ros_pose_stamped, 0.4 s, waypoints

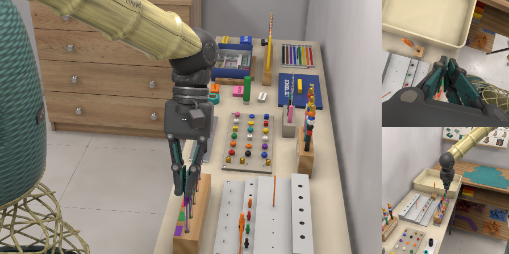R 564 -345 175, -5 -42 -91, -99 12 0, 5. Camera 598 -1084 744, -3 85 -52, 100 3 0
pose: {position: {x: 0.5642, y: -0.3450, z: 0.1747}, orientation: {x: 0.648, y: -0.731, z: 0.144, w: 0.159}}
gripper: {position: 0.0049}

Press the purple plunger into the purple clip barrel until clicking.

pose: {position: {x: 0.5643, y: -0.3452, z: 0.1673}, orientation: {x: 0.648, y: -0.730, z: 0.147, w: 0.161}}
gripper: {position: 0.0179}
